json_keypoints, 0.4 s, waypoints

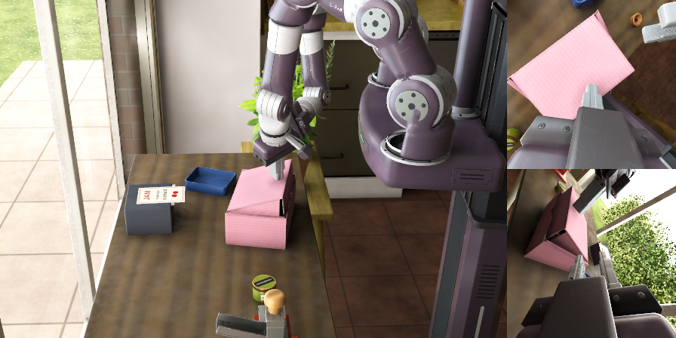R 349 -183 150, 47 85 -24, 44 1 90, 30. L 335 -28 142, -2 -34 -94, -74 -62 24, 0. Base. Camera 268 1317 871, 8 -88 -47, -100 -9 0
{"right": {"points": [292.7, -285.4, 178.8, 337.6, -183.3, 128.0, 359.7, -182.9, 172.6]}, "left": {"points": [337.0, 13.1, 254.4, 327.2, -34.3, 144.1, 342.1, -21.8, 139.2]}, "base": [0.0, 0.0, 0.000]}

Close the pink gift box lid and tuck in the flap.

{"right": {"points": [388.4, -275.8, 161.0, 432.4, -175.0, 107.1, 454.4, -173.0, 151.6]}, "left": {"points": [323.0, 12.1, 218.8, 313.0, -35.2, 108.5, 327.9, -22.8, 103.7]}, "base": [-0.1, 0.0, 0.000]}
